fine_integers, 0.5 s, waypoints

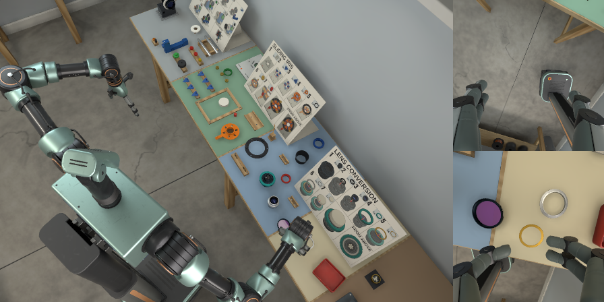R 447 -467 48, 4 -1 -100, -5 -100 1, 50, tips 0 -34 131, 12 33 132, -12 33 132. L 396 423 274, 0 0 -100, 0 -100 0, 126, tips 0 75 145, 12 -74 147, -12 -74 147. Base. Camera -11 -474 1535, 36 29 -88, 65 -76 1
44684,-46734,4814,31309,-721,653,5019,0,-3415,13135,1152,3336,13227,-1152,3293,13230,39566,42269,27392,31412,4,-43,12610,0,7515,14544,1151,-7409,14653,-1152,-7409,14653,0,0,0

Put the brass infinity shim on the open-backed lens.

44123,-47491,3011,31466,-1139,4,5051,0,-3412,13173,1152,3297,13231,-1151,3318,13235,39500,42259,27416,31410,1,-34,12610,0,7515,14544,1152,-7409,14653,-1151,-7409,14653,5,-15,-2
